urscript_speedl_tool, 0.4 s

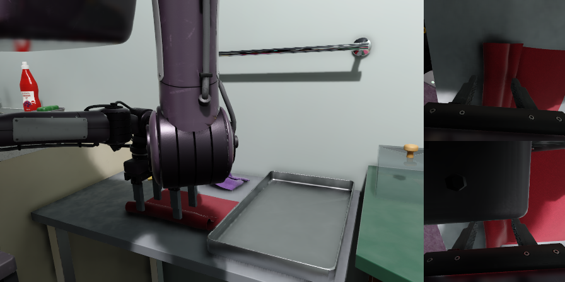R -79 344 704, 0 100 0, 47 0 88, 59. L -178 345 756, 0 100 0, 47 0 88, 59. Base. Camera 1104, -1 25 97, 100 4 0

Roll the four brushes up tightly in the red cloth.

speedl(in_tool([0.000, -0.001, 0.038, 0.00, 0.00, 0.00]), a=5) # right
rq_move(118) # right
speedl(in_tool([0.000, 0.000, 0.037, 0.00, 0.00, 0.00]), a=5) # left
rq_move(118) # left
set_base([0.000, 0.000, 0.000])
